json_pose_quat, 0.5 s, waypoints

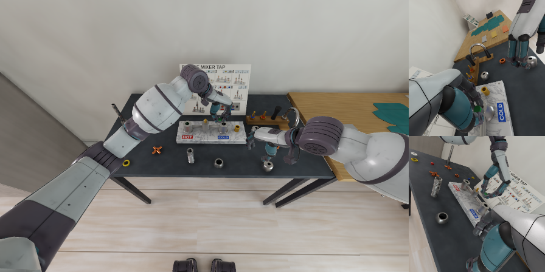R 525 -226 898, 1 0 -100, 83 55 1, 56, tips 22 20 153, 34 96 154, 9 96 154. L 699 -67 928, -1 0 -100, -41 91 1, 11, tips 22 -41 153, 34 -73 154, 9 -72 155. Base. Head 1 52. Camera 204 1 1408, 62 1 -78, 2 -100 0
{"right": {"position": [0.525, -0.226, 0.898], "rotation": [0.005, 0.472, 0.881, 0.002], "gripper": 0.056, "thumb": [0.022, 0.020, 0.153], "index": [0.034, 0.096, 0.154], "middle": [0.009, 0.096, 0.154]}, "left": {"position": [0.699, -0.067, 0.928], "rotation": [0.004, 0.207, -0.978, -0.003], "gripper": 0.011, "thumb": [0.022, -0.041, 0.153], "index": [0.034, -0.073, 0.154], "middle": [0.009, -0.072, 0.155]}, "base": [0.000, 0.000, 0.000], "head": [0.017, 0.901]}

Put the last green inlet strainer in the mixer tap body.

{"right": {"position": [0.524, -0.226, 0.899], "rotation": [0.004, 0.472, 0.881, 0.003], "gripper": 0.055, "thumb": [0.022, 0.020, 0.154], "middle": [0.009, 0.097, 0.155]}, "left": {"position": [0.721, -0.095, 0.899], "rotation": [-0.001, 0.209, -0.978, 0.002], "gripper": 0.000, "thumb": [0.022, -0.052, 0.150], "index": [0.033, -0.068, 0.153], "middle": [0.009, -0.066, 0.152]}}
